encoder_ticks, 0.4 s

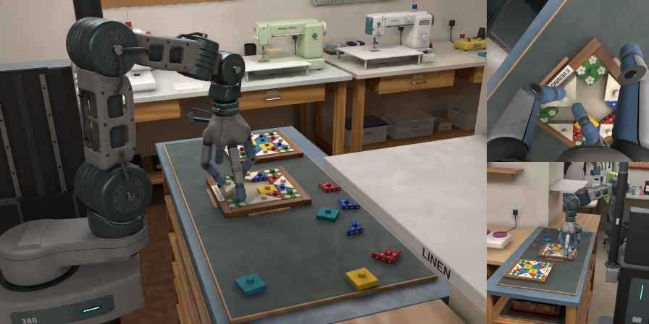R joints -81 -37 -4 118 0 66 28, -56 424 59, 0 0 -100, -1 100 0, 21, tips 0 -18 157, 108 0 151, 0 22 158, -108 0 150. Torso joints 499. Base. Camera 991 192 547, -89 23 -39, 26 96 -4
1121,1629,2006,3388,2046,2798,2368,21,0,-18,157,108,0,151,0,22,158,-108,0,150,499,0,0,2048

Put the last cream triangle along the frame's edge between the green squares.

1124,1625,2010,3407,2046,2774,2370,7,0,-14,156,107,0,151,0,14,154,-107,0,151,499,0,0,2048
